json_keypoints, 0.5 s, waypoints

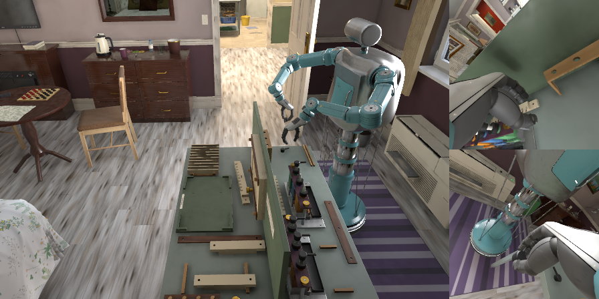R 369 -210 97, 4 -4 -100, -71 70 -5, 22, tips 15 27 124, 21 63 125, 4 64 126. L 523 227 193, 0 1 -100, -99 -11 0, 39, tips 15 -20 124, 21 -74 125, 4 -74 126. Base. Camera 1141 1562 1050, -16 -83 -54, -98 20 -2
{"right": {"points": [365.1, -205.3, 217.3, 384.1, -224.3, 98.5, 354.6, -195.1, 96.4], "thumb": [15.5, 27.0, 124.5], "index": [21.3, 63.1, 124.8], "middle": [4.3, 63.9, 125.7]}, "left": {"points": [522.3, 226.4, 312.8, 493.0, 224.0, 192.7, 552.1, 230.3, 192.8], "thumb": [15.0, -19.7, 124.3], "index": [21.0, -74.0, 125.1], "middle": [4.3, -74.1, 125.6]}, "base": [0.0, 0.0, 0.000]}

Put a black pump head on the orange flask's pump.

{"right": {"points": [365.0, -205.2, 216.9, 378.8, -219.0, 97.7, 359.6, -200.1, 96.4], "thumb": [15.5, 32.5, 123.4], "index": [21.2, 61.2, 124.3], "middle": [4.4, 60.5, 124.7]}, "left": {"points": [502.0, 141.1, 269.3, 475.7, 154.0, 149.2, 529.1, 128.0, 149.5], "thumb": [15.2, -19.8, 124.4], "index": [20.9, -73.8, 125.6], "middle": [4.3, -73.7, 125.7]}, "base": [0.1, -0.2, 0.000]}
